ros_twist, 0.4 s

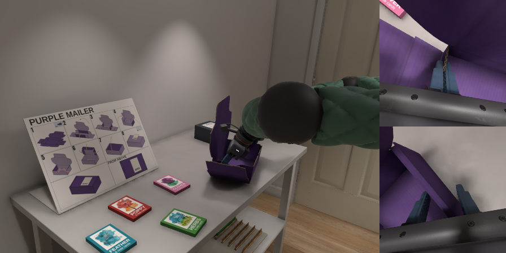R 851 -105 860, 29 5 -96, -27 -96 -13, 51. L 861 120 869, 49 17 -86, 31 -95 -1, 2. Base. Camera 430 1051 1347, 50 -81 -31, -84 -54 4

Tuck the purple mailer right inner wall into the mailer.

right_twist: {linear: {x: 0.060, y: 0.011, z: -0.001}, angular: {x: -0.30, y: -0.44, z: 0.94}}
right_gripper: {position: 0.050}
left_twist: {linear: {x: 0.000, y: 0.000, z: 0.000}, angular: {x: 0.00, y: 0.00, z: 0.00}}
left_gripper: {position: 0.000}
cmd_vel: {linear: {x: 0.000, y: 0.000}, angular: {z: 0.000}}
